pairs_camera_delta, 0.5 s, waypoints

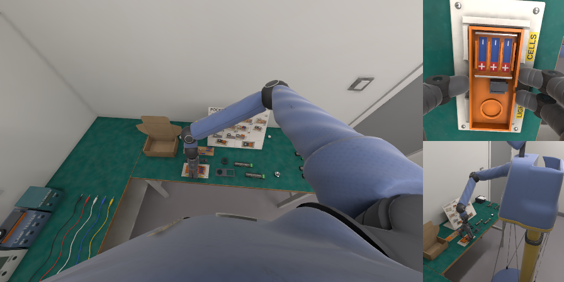R -112 198 974, -1 57 82, -9 82 -57, 54, tips 0 -39 165, 15 37 167, -15 37 167. Base. Head -5 55. Camera 934, 0 -57 -82

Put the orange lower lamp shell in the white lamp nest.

position x=+0 y=+1 z=+1 rotation rx=-0.3 ry=+0.3 rz=-0.5 grip=+4 thumb thumb_x=+0 thumb_y=-2 thumb_z=+3 index index_x=+0 index_y=+3 index_z=+6 middle middle_x=+0 middle_y=+2 middle_z=+5 | base forward=+0 left=+0 turn_left=+0.0 | head pan=-0.5 tilt=-0.3
